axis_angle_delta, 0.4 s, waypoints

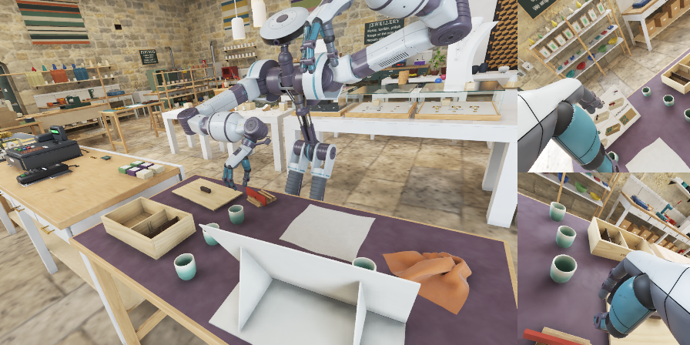R 576 78 940, 4 1 -100, 94 -34 3, 26, tips 21 35 153, 29 81 154, 6 81 154. L 554 475 1398, 0 0 -100, -100 0 0, 119, tips 21 14 152, 30 -130 154, 6 -130 154. Base. Camera 1232 878 1421, -64 -66 -39, -68 73 -11

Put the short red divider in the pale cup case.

right position: -5.3 1.3 -0.5; rotation: -0.10 0.16 0.98 10.0; gripper: 2.6; thumb: 0.0 0.0 0.0; index: 0.0 -0.1 0.0; middle: 0.0 -0.1 0.0
left position: 0.0 0.0 0.0; rotation: -0.01 -0.94 0.35 0.2
base: 0.0 0.0 0.0
